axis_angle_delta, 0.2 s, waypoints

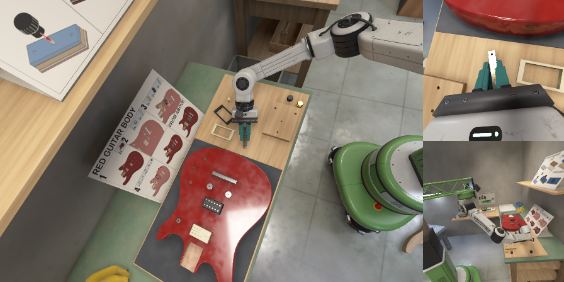R 783 -160 881, 10 62 -77, 99 -16 0, 15. Base. Camera 804 160 1678, 13 -37 -92, -98 8 -18

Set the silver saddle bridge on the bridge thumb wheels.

position: 0.0 0.0 2.8; gripper: 0.0
base: 0.0 0.0 0.0
